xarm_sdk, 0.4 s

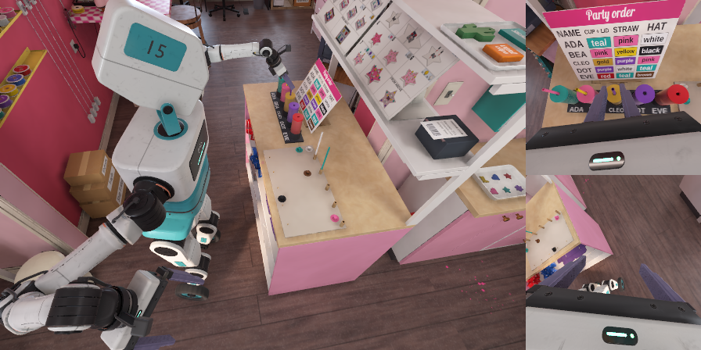R 211 -466 1191, 42 19 -89, -33 -88 -34, 128. L 451 654 1070, 53 22 -82, 38 -93 0, 30. Base. Camera 378 -573 1878, -2 61 -80, 100 9 4
right.set_servo_cartesian([210.5, -465.8, 1191.5, -158.9, -18.0, -27.5])
right.set_gripper_position(850)
left.set_servo_cartesian([451.2, 654.1, 1070.0, 180.0, -35.1, 22.3])
left.set_gripper_position(197)
base.move(0.0, 0.0, 0.0)

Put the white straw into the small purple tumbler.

right.set_servo_cartesian([210.6, -465.9, 1191.3, -158.8, -18.0, -27.5])
left.set_servo_cartesian([471.2, 595.5, 1124.2, 179.8, -34.8, 25.7])
